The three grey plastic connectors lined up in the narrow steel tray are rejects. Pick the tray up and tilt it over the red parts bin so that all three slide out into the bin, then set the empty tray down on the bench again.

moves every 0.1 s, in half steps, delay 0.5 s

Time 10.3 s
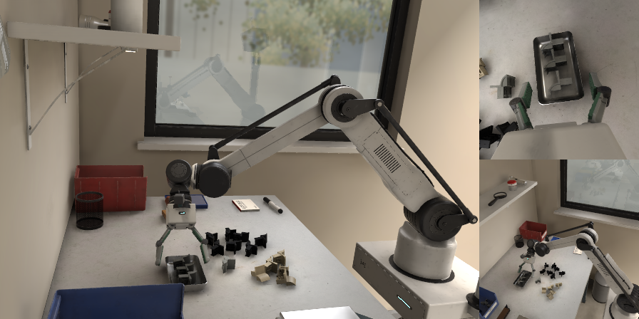C515 R475641506517577438403500474106e574534551

hold
R501486502
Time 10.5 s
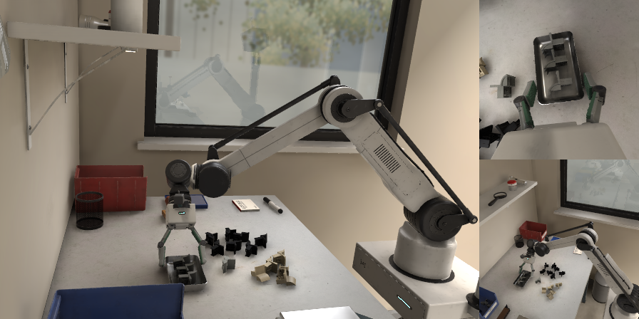C515 R475641506517576438404500473088e574534551

R501472502
R498452505
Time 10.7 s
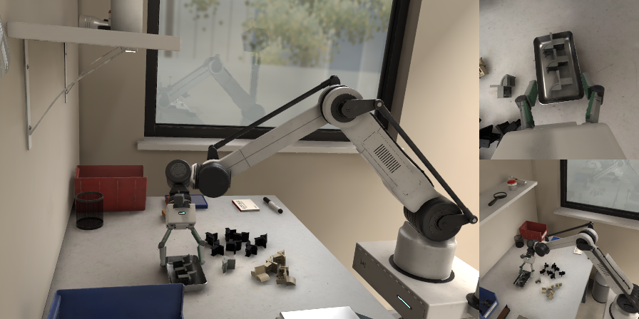C515 R475641506517576438404500473088e574534551

R495436510500502500500
R489422523500512500500
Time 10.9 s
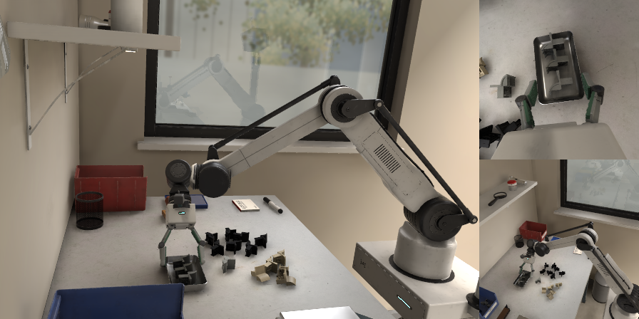C515 R475641506517576438404500474088e574534551

R485410537500524500500
R476408555500534500500
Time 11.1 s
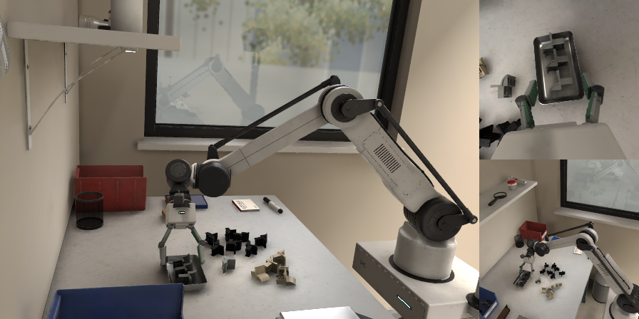C515 R475639506517577438404500473088e575533551

R468412572498540501500
R460422588498544501500
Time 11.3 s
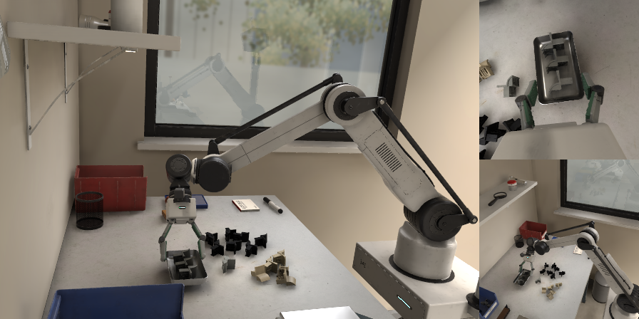C515 R475634507517577438404500474088e577532551

R457432597498546501500
R453444603500546500500
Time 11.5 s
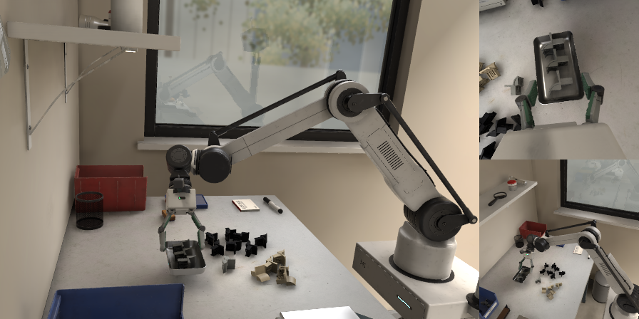C515 R473627509513577438402500479088e580528552

R450454608500546500500
R450464612500546500500
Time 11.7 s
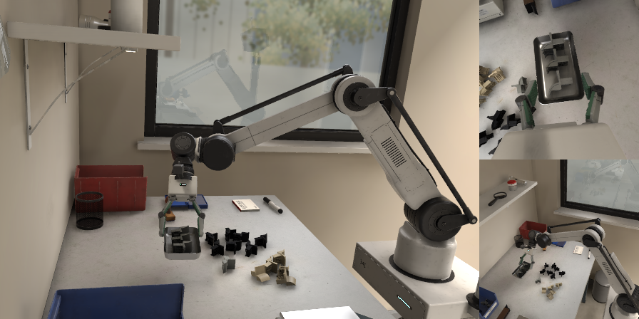C515 R471619515506577437400500490088e584524555

R450470612500546500500
R450476614500546500500
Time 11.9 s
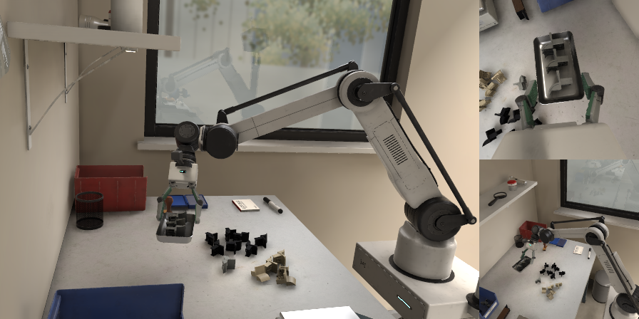C515 R467612523497577436400500504088e588522558

R448480615500546500500
R449484617501546502500
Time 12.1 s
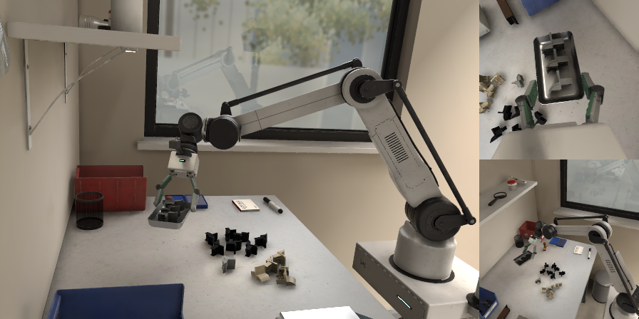C515 R463608532489577437402500517088e590521561

R450488619501546502500
R450492619501546502500
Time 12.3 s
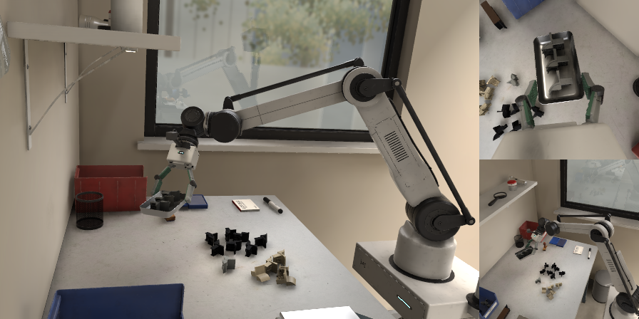C515 R459605542481577439405501531088e591520564

R450494619501546502500
R447496617500546500500
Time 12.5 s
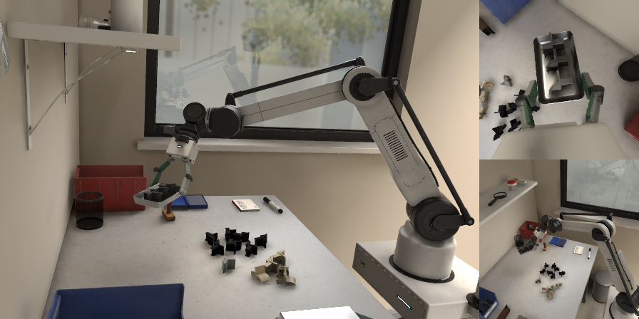C515 R454604552473577442410501543088e591520567

R450498619500546500500
R450500619500544500500
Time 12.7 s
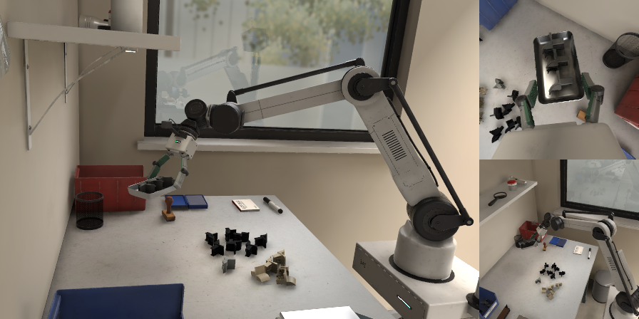C515 R450602562465577447417500555088e591520569

R450502619501544502500
R448502619501536502500
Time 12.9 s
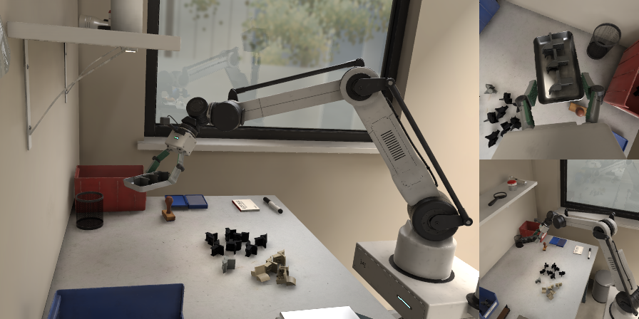C515 R445602572458577452425500566088e591521572

R448504619501524502500
R450506614501512502500
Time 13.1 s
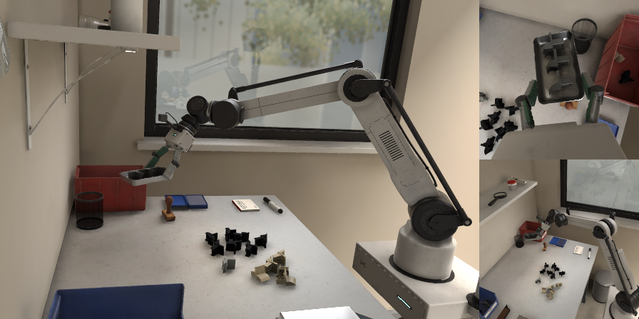C515 R441601583452577458435501576088e589523574

R454508607
R462506591
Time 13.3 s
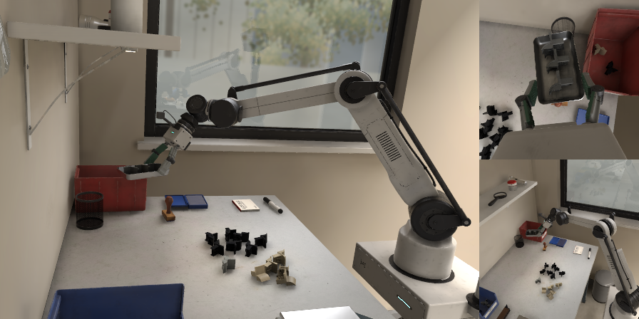C515 R437601593447577464445501584088e588525577

R468504579
R475504562
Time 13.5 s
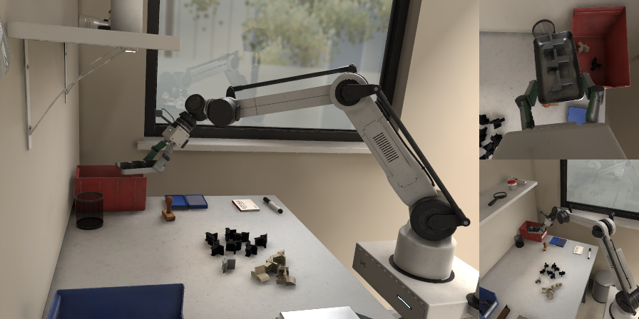C515 R432602603444577469453501588088e585528580

R481502544
R490502527500502500500
